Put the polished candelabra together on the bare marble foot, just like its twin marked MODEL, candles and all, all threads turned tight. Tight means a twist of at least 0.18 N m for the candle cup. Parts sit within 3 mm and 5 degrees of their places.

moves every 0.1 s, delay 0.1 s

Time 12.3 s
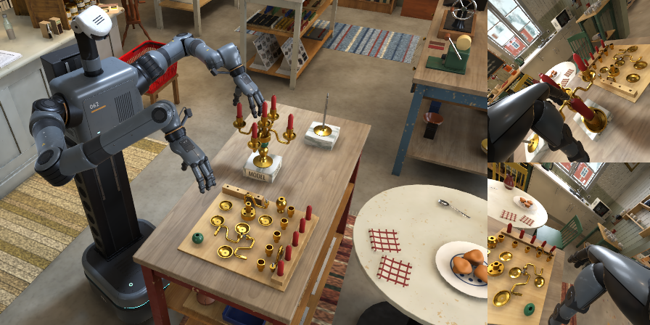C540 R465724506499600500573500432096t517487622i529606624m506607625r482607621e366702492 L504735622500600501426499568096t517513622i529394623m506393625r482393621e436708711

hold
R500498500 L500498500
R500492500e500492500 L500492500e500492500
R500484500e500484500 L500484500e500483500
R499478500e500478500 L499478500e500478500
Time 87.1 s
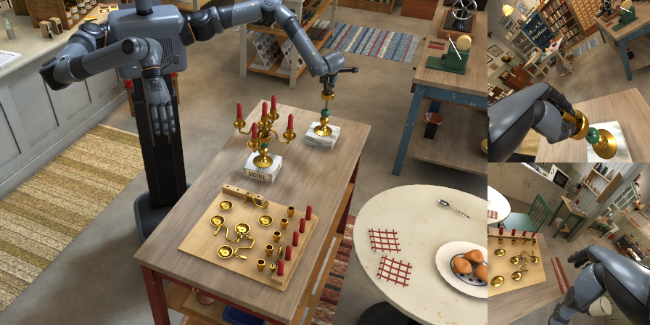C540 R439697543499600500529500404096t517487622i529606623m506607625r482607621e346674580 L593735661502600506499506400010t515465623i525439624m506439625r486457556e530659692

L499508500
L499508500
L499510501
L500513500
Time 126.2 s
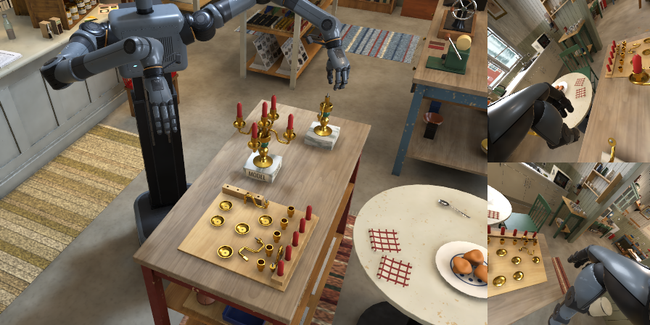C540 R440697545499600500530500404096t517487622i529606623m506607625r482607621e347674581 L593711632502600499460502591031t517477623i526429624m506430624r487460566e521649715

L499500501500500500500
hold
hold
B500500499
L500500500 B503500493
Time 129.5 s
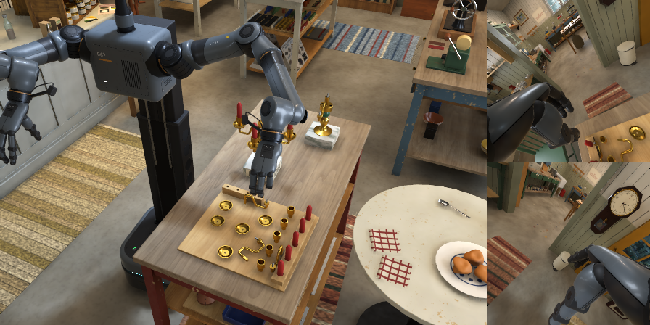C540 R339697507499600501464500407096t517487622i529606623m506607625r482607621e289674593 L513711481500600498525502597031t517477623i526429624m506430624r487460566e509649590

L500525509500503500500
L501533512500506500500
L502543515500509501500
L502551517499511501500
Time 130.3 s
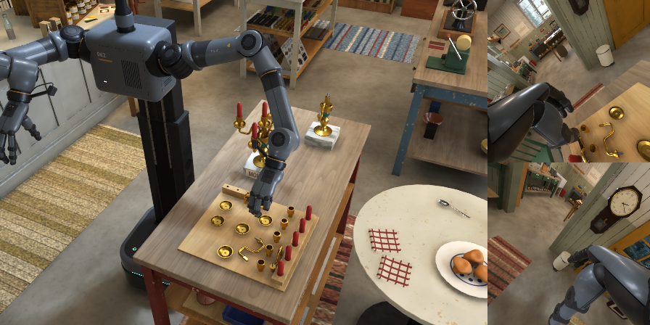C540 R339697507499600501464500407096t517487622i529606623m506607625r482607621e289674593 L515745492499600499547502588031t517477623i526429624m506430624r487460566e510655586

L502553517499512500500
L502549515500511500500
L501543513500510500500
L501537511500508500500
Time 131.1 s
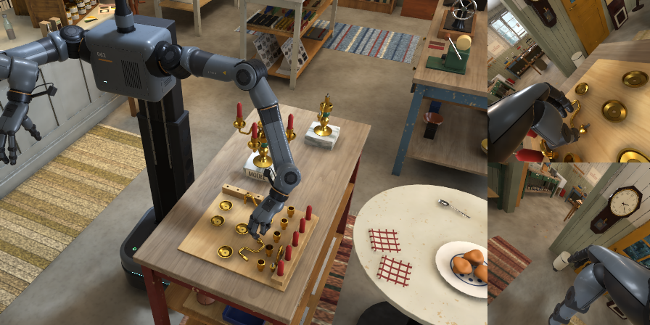C540 R339697507499600501464500407096t517487622i529606623m506607625r482607621e289674593 L516782503497600500569502572031t517477623i526429624m506430624r487460566e506671570

L500505500
L500501500
hold
hold
hold
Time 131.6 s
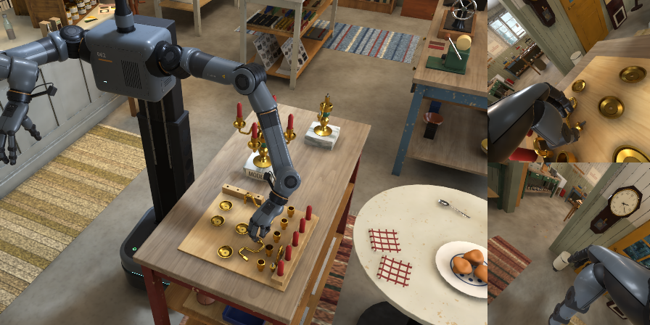C540 R339697507499600501464500407096t517487622i529606623m506607625r482607621e289674593 L516785503498600500569502572031t517477623i526429624m506430624r487460566e506673569

L500506500
L500513500499501500500
L500517500
L500518500
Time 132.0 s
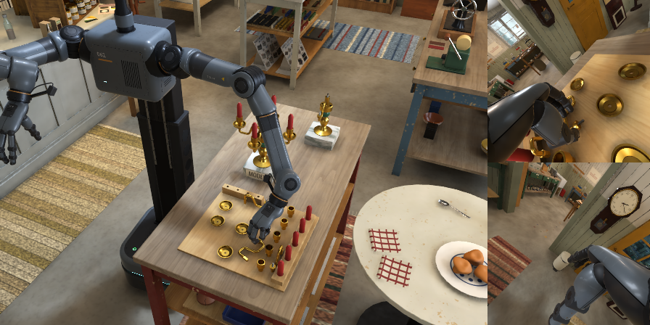C540 R339697507499600501464500407096t517487622i529606623m506607625r482607621e289674593 L516789503497600499570502571031t517477623i526429624m506430624r487460566e505676568

L500515500
L500510500
hold
L499501500
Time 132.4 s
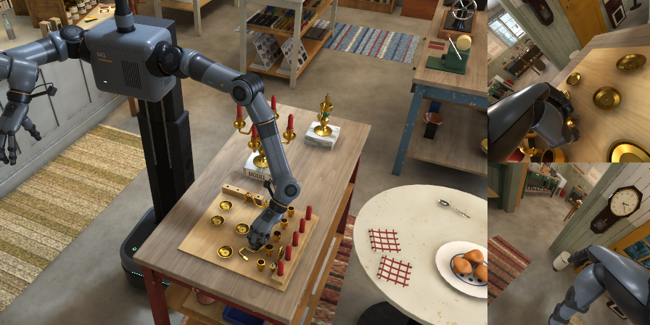C540 R339697507499600501464500407096t517487622i529606623m506607625r482607621e289674593 L516795503497600499570502571031t517477623i526429624m506430624r487460566e504682566

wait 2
Lt500497500i500501500m500502500
Lt500495500i500503500m500505500
hold
Lt500496500i500503500m500505500
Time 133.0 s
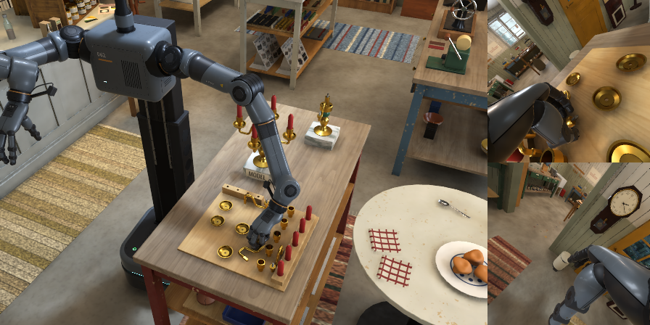C540 R339697507499600501464500407096t517487622i529606623m506607625r482607621e289674593 L516795503498600499570502571028t517475623i526430624m506431624r487460566e504682566

Lt500497500i500503500m500505500
Lt500497500i500503500m500505500
Lt500497500i500503500m500505500
Lt500496500i500503500m500505500
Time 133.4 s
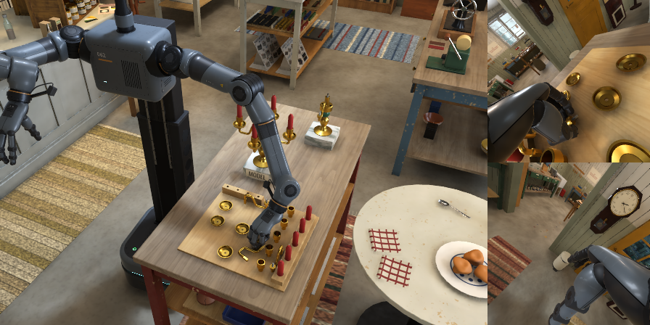C540 R339697507499600501464500407096t517487622i529606623m506607625r482607621e289674593 L516795503498600499570502572019t517471623i525434624m506438624r487460566e504682566

Lt500501500i500503500m500505500
Li500503501m500499500
Li500504501
Li500505500
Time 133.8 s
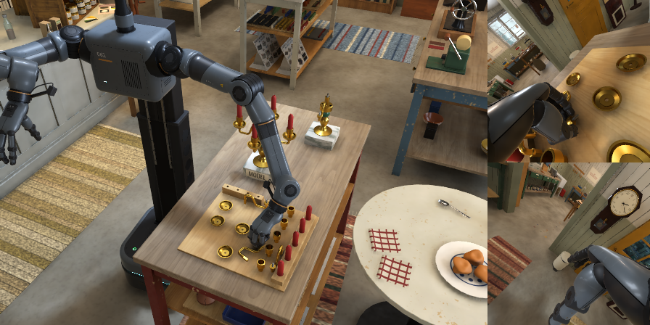C540 R339697507499600501464500407096t517487622i529606623m506607625r482607621e289674593 L516795503498600499570502572016t517471624i525437624m506441625r487460566e504682566

Lt500494499i500502499m500504499
Lt501487497i500504498m500508498r500499498
Lr500500497
Lt502487496i500505498m500507497
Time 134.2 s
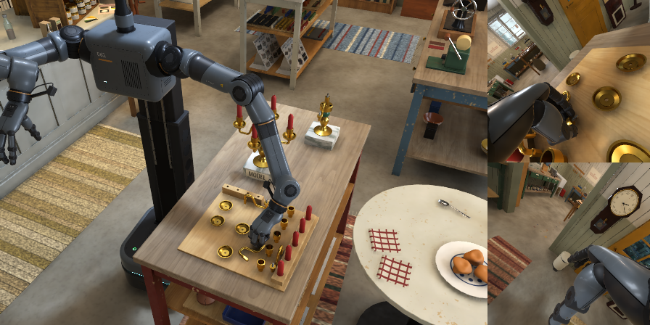C540 R339697507499600501464500407096t517487622i529606623m506607625r482607621e289674593 L516795503498600499570502571014t517470623i525439625m506441625r487460566e504682566

L500498500t502486496i500506498m500508497r500500497
L500491500t502485496i499507498m500508496r500500497
L500482500
L502471501502498502500t500485495m500510495r500500497
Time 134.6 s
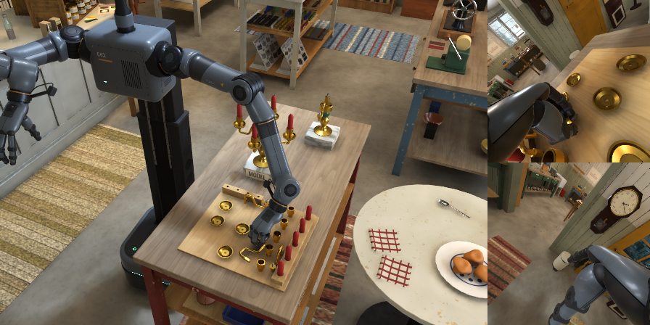C540 R339697507499600501464500407096t517487622i529606623m506607625r482607621e289674593 L516793503498600499570502572011t518468623i525441624m506441625r487460562e504680566

L505463500503496504500t500485495i500507498m500511495
L509461500507491508500r500499497
L513462499510486513500t500483494i499508497m500513494
L516463498511483517500t500481493i499509497m500514493r500499498
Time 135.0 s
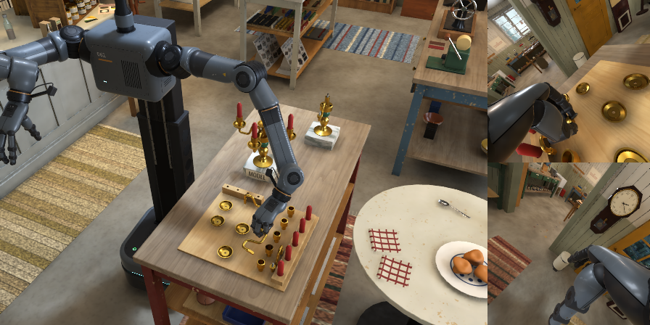C540 R339697507499600501464500407096t517487622i529606623m506607625r482607621e289674593 L518779503491600504564502577010t518467623i525441624m506441625r487459559e506671570

L516465498511482519500t500480493r500499499
L517466499510481519500r500499499
L516466500508481520500r500499499
L517465501507481521500
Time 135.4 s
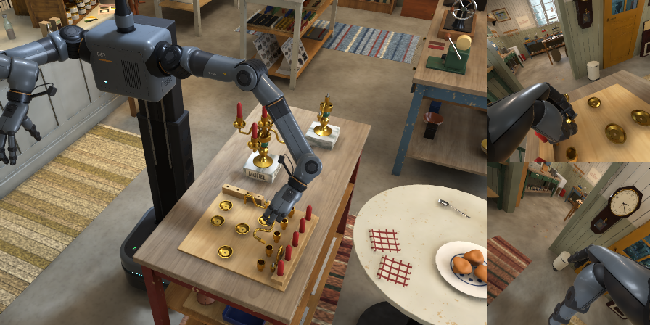C540 R339697507499600501464500407096t517487622i529606623m506607625r482607621e289674593 L524763502463592513540503591009t517467623i525442624m506441625r487458557e507671571

L517466501505481521500
L517467500503481521500
L517467501502481521500
L516468502501481522500
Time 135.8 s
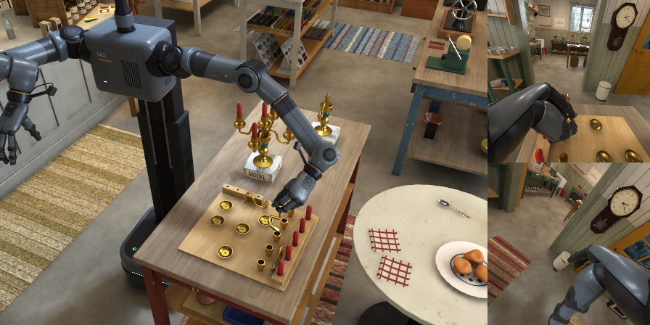C540 R339697507499600501464500407096t517487622i529606623m506607625r482607621e289674593 L530747502433574505511504599009t517467623i525442624m506441625r486457556e508673573

L516468502499481522500
L516468503497481521500i499508497m500515492
L515467503496481520500
L514468502495484518500
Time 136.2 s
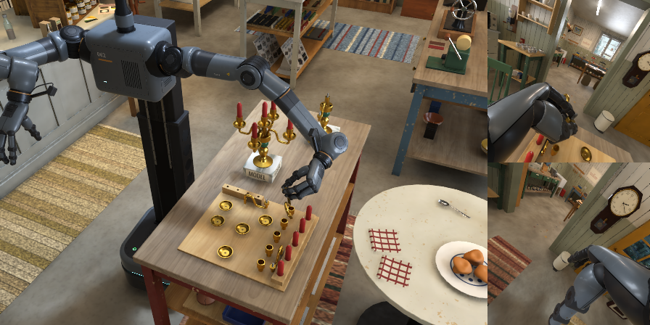C540 R339697507499600501464500407096t517487622i529606623m506607625r482607621e289674593 L537732502414548483482503598009t517467623i525442624m506441625r486457556e510671576

L513470502495487515500
L511475501497492509500
L508480500498496504500
L504489500499498502500
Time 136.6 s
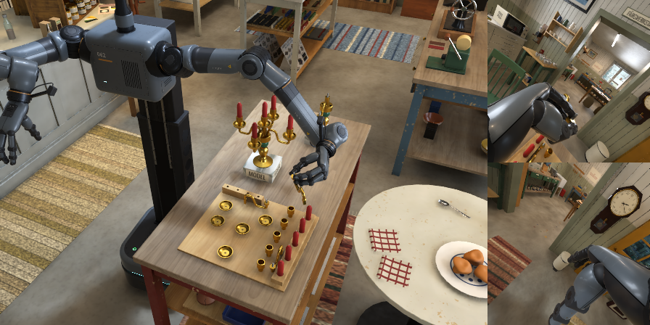C540 R339697507499600501464500407096t517487622i529606623m506607625r482607621e289674593 L542718502411527463462502593009t517467623i525442624m506441625r486457556e510665580

L501496500
L500499500
hold
B500500501
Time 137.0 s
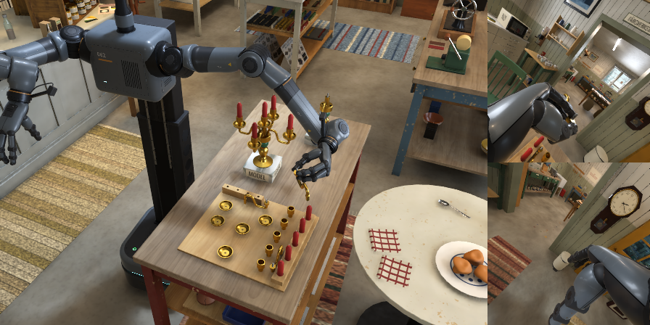C540 R339697507499600501464500407096t517487622i529606623m506607625r482607621e289674593 L544715502411525461461502592009t517467623i525442624m506441625r486457556e510663581

B497500506
B492500518
B486500531
R503498503 L503499504 B481499544
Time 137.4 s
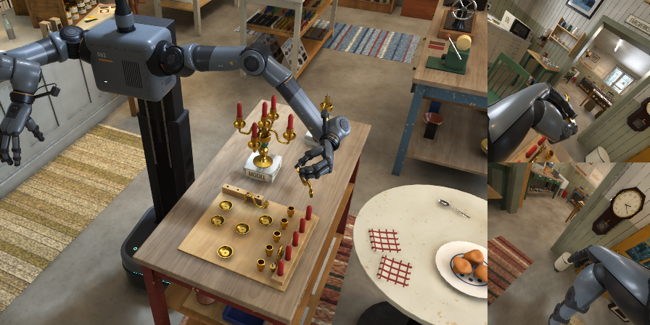C540 R344697506500600501467501406096t517487622i529606623m506607625r482607621e291674592 L548716508413526459458502591009t517467623i525442624m506441625r486457556e512663585

R505497504 L504499505t500480493i500507498m500516492 B476499554
L503500505 B472498562
B469498566
B466498571
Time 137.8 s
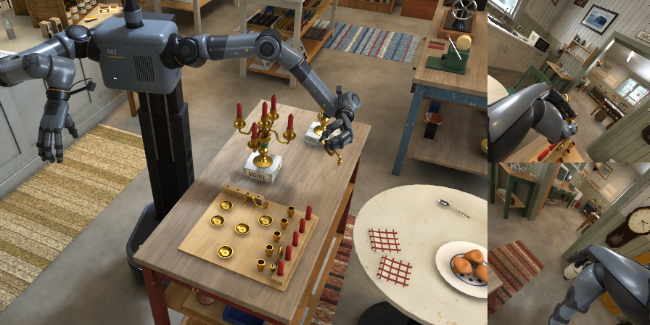C540 R373697510499600501484501401096t517487622i529606623m506607625r482607621e304674585 L574716548421525444443502582009t517467623i525442624m506441625r486457556e523664613

L499498501 B465498573
L499498502 B465498575
B466498575
R500500500 B467498571
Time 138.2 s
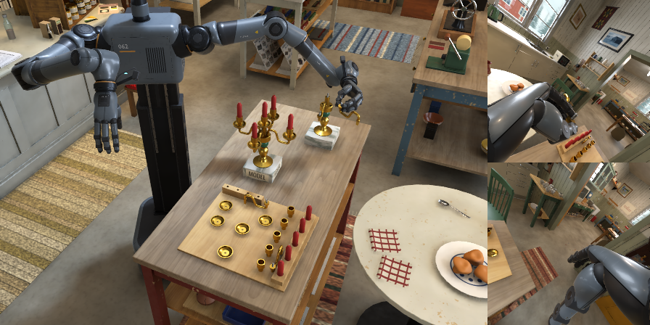C540 R408697523499600500506500400096t517487622i529606623m506607625r482607621e324674580 L595716605436525428426502567009t517467623i525442624m506441625r486457556e531664656

B470498565
B474498556
L498499497 B478499546
R497501497 L498499496 B483499535
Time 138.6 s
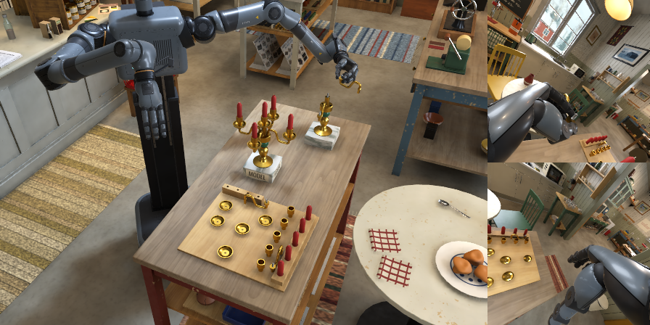C540 R435696539499600500526500403096t517487622i529606623m506607625r482607621e343674579 L603716656451525417414502551009t517467623i525442624m506441625r486457556e530664696

B488499524
L499499496 B494500513
R498501497 L500500496
L500500496
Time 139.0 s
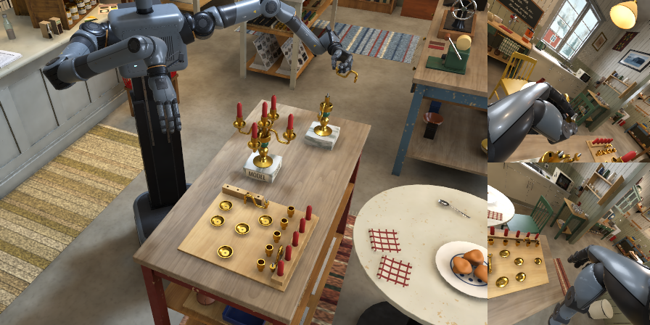C540 R442696546499600500531500405096t517487622i529606623m506607625r482607621e350674580 L603715672456525414411502546009t517467623i525442624m506441625r486457556e527663711

hold
R500500501
hold
R500499502 L500499502
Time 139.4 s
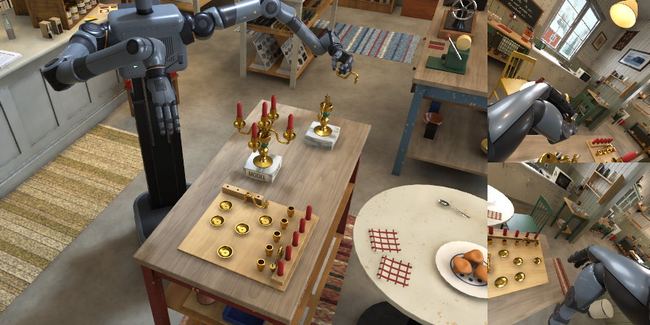C540 R442697545499600500531501405096t517487622i529606623m506607625r482607621e349674580 L603716670456525414411502546009t517467623i525442624m506441625r486457556e527663711

Lt499480493i500506498m500516491
hold
hold
L499498500
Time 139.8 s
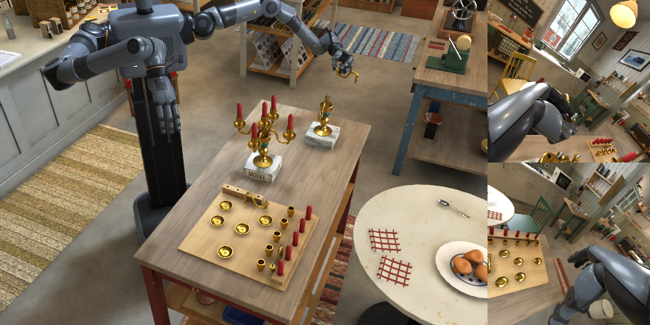C540 R442697545499600500531500405096t517487622i529606623m506607625r482607621e349674580 L603716671456525414411502546009t517467623i525442624m506441625r486457556e527663711

L499492501
L497485501
L491476501499499500500
L483470501498498499500
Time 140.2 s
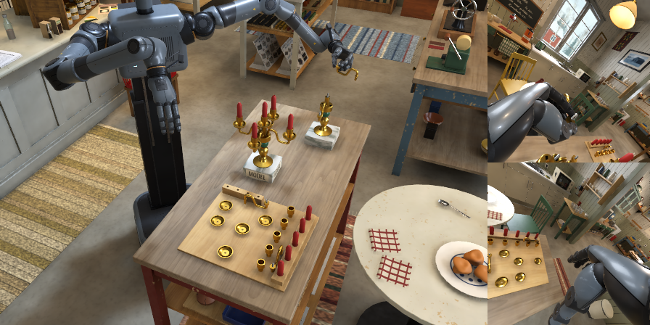C540 R442697545499600500531500405096t517487622i529606623m506607625r482607621e349674580 L603711671456525414411502546009t517467623i525442624m506441625r486457556e526661712

L467473502497496499500
L453481503496496499500
L447498503495496499500
L448516503495496499500
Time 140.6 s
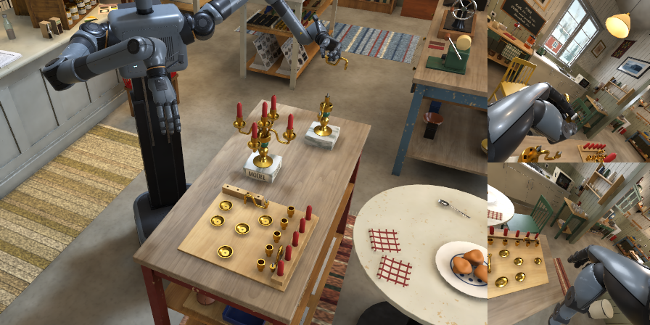C540 R442697545499600500531501405096t517487622i529606623m506607625r482607621e349674580 L587702673462521410409506540009t517467623i525442624m506441625r486457556e515644722

L460535503495496499500
L473549502496496499500m500517490
L484554501496496500500
L490551500496496500500
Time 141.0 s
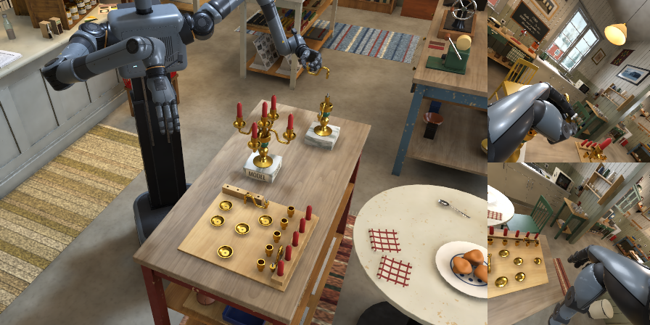C540 R442697545499600500531500405096t517487622i529606623m506607625r482607621e349674580 L571718674468515406406509533009t517467623i525442624m506441625r486457556e512643724

L494545500497497499500
L496539501498498499500
L497531500498498499500
L498525499
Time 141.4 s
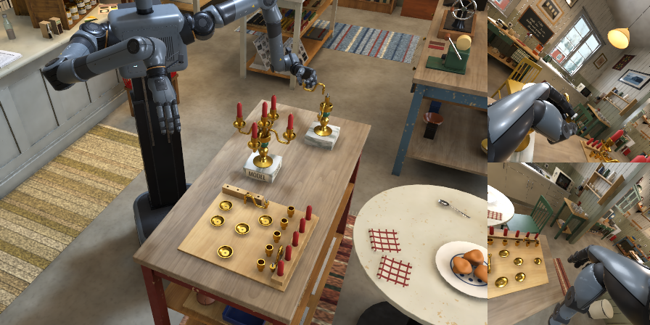C540 R442697545499600500531500405096t517487622i529606623m506607625r482607621e349674580 L569737674472511405405511529009t517467623i525442624m506442625r486457556e524657716

L499518500
L500512501e503510498
L500506501
hold
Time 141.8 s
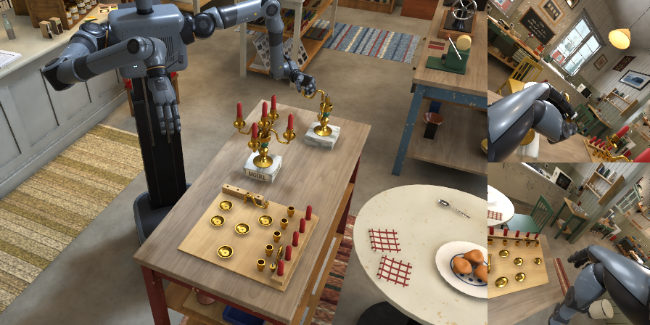C540 R442697545499600500531500405096t517487622i529606623m506607625r482607621e349674580 L569744674473510404405512528009t517467623i525442624m506442625r486457556e527665712

L499499499
hold
hold
hold
L501502500498500500500i500505498
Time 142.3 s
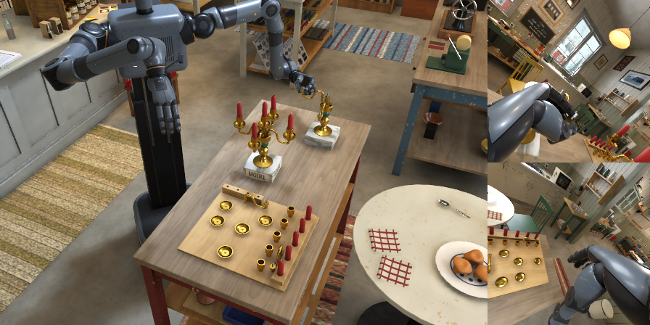C540 R442697545499600500531500405096t517487622i529606623m506607625r482607621e349674580 L569744673473510404405512528009t517467623i525442624m506442625r486457556e527665712

L502504500496501500500
L503505500
L502505499498500500500
L501503499
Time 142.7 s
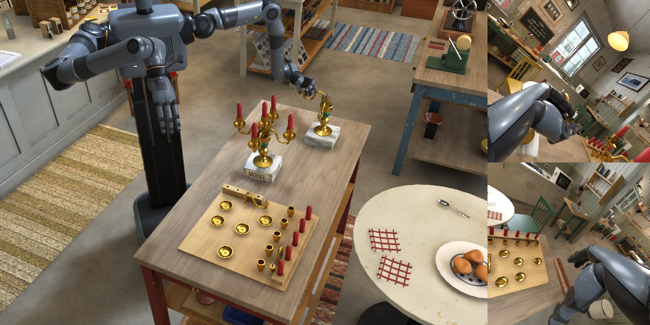C540 R442697545499600500531500405096t517487622i529606623m506607625r482607621e349674580 L570746673472507404405512529009t517467623i525442624m506442625r486457556e529669711

hold
hold
hold
L499501499501500499500
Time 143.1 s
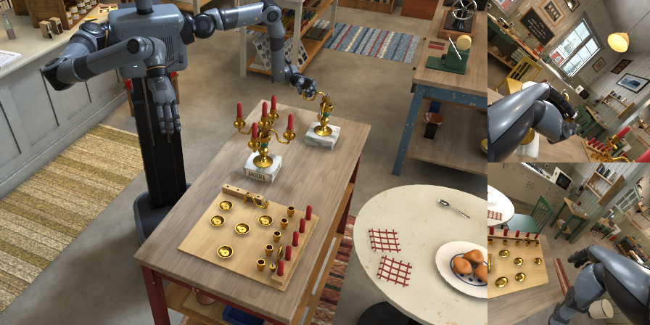C540 R442697545499600500531500405096t517487622i529606623m506607625r482607621e349674580 L570747673472506404405513528009t517467623i525442624m506442624r486457556e529670710

L499502499502501499500
hold
L500501500
hold
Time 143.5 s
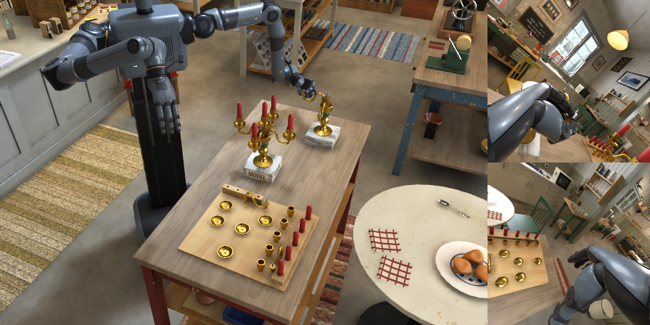C540 R442697545499600500531500405096t517487622i529606623m506607625r482607621e349674580 L570747673472508404405513529009t517467623i525442624m506442624r486457556e529670710

L499501500i500504499m500517490
L500501500
hold
hold
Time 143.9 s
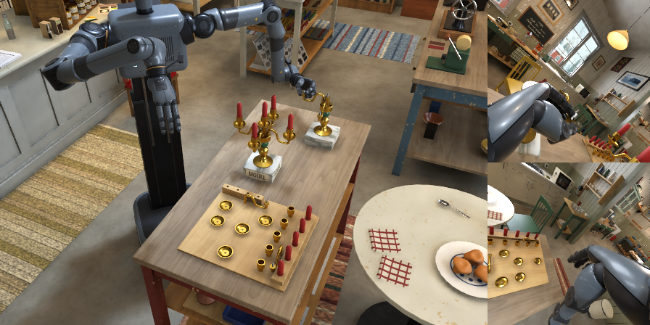C540 R442697545499600500531500405096t517487622i529606623m506607625r482607621e349674580 L570748673472508404405513529009t517467623i525442624m506441624r486457556e529671710

L500501501
hold
hold
L499500499
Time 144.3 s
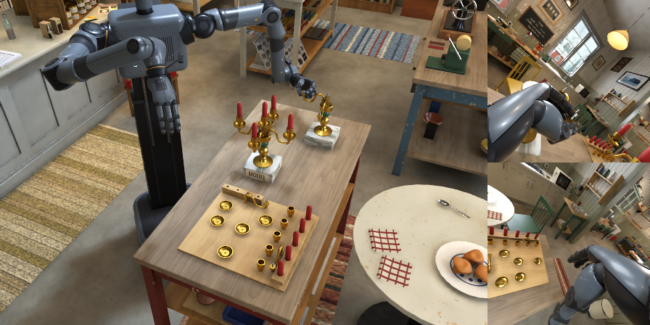C540 R442697545499600500531500405096t517487622i529606623m506607625r482607621e349674580 L570748673472508404405513529009t517467623i525442624m506441624r486457556e529671710

hold
hold
L500500501
hold
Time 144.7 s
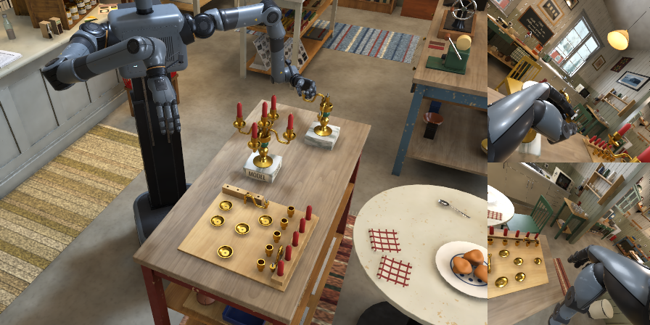C540 R442697545499600500531500405096t517487622i529606623m506607625r482607621e349674580 L570748673472508404405513529009t517467623i525442624m506442624r486457556e529671710

hold
hold
L500500500
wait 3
L499501500499500500500
L499502500498500500500
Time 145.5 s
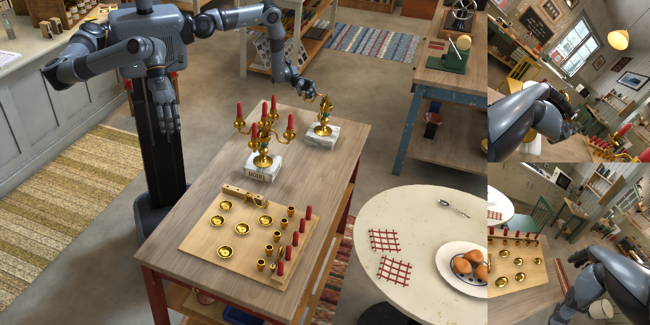C540 R442697545499600500531500405096t517487622i529606623m506607625r482607621e349674580 L570749673472508404405513529009t517467623i525442624m506442624r486457556e529672710

L500503499
L500503499
L499503500500499500500
L499503500
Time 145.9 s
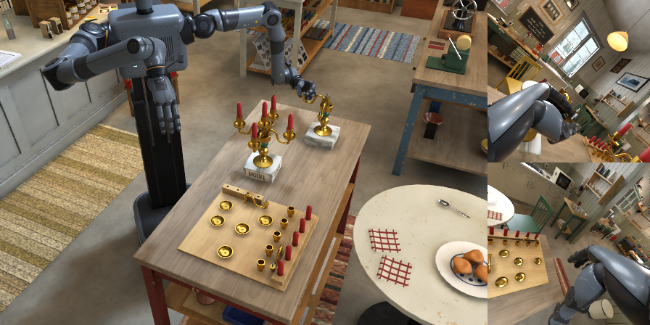C540 R442697545499600500531500405096t517487622i529606623m506607625r482607621e349674580 L570750673472506404405513529009t517467623i525442624m506442624r486457556e529674709

L499504499
L499504499500499499500
L500503500
L500503500
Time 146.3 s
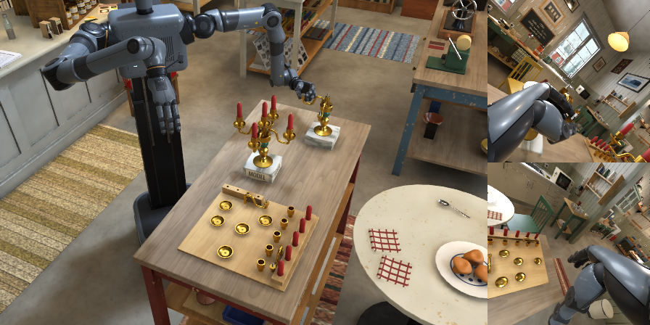C540 R442697545499600500531500405096t517487622i529606623m506607625r482607621e349674580 L570752673473507404405514527009t517467623i525442624m506442624r486457556e530675708

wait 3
Lt499489496i500502499m500509495
Lt500501500i500501500m500501500
Li500499500m500499500
L500500500t500501500i500498500m500499500
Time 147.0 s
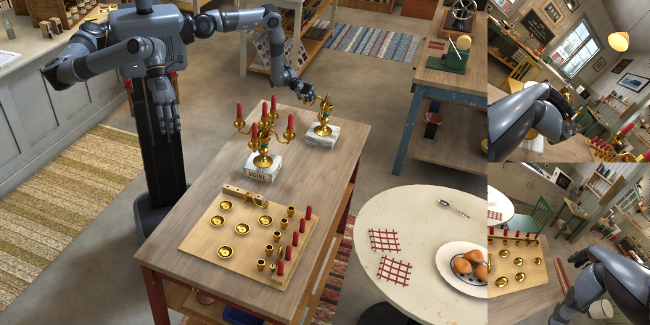C540 R442697545499600500531500405096t517487622i529606623m506607625r482607621e349674580 L570753673473507404405514527012t517469623i525442624m506441625r486457556e530676708

L501500504t500501500i500497500m500498500
L502499509t500502499i500496500m500498499
L503499514t500506500i501491500m500492499r500501504
L503499517i501491500m500492499r500501505
